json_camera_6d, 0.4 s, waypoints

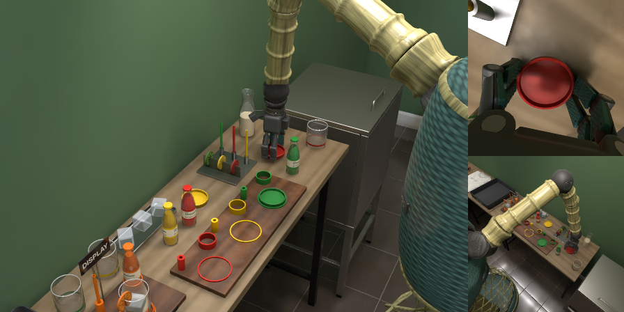R 134 -25 1935, 0 82 57, 34 -54 77, 80. Base. Camera 1946, 0 -82 -57
{"arm": {"position": [0.134, -0.025, 1.935], "rotation": [-0.941, -0.196, 0.275, 0.337, -0.538, 0.773], "gripper": 0.080}, "base": [0.000, 0.000, 0.000]}

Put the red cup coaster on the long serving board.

{"arm": {"position": [0.117, -0.045, 1.862], "rotation": [-0.937, -0.204, 0.284, 0.350, -0.539, 0.766], "gripper": 0.070}, "base": [0.000, 0.000, 0.000]}
